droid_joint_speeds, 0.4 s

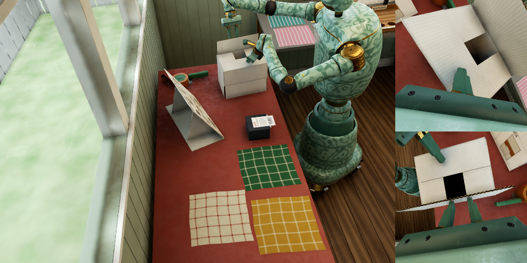R joints 93 34 -56 63 145 -135 -17, 592 -228 282, -6 41 -91, 99 16 1, 30. L joints 82 13 -68 99 86 -92 75, 524 -79 214, 36 -47 -80, -57 -79 21, 0. Torso joints 294. Base. Camera 743 1640 1353, 6 -72 -70, -99 3 -11

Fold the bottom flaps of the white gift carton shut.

[-0.01, -0.02, 0.00, 0.06, -0.03, 0.05, 0.04, 0.73, 0.00, 0.00, 0.00, 0.00, 0.00, 0.00, 0.00, 1.00, 0.000, 0.000, 0.000, 0.000]
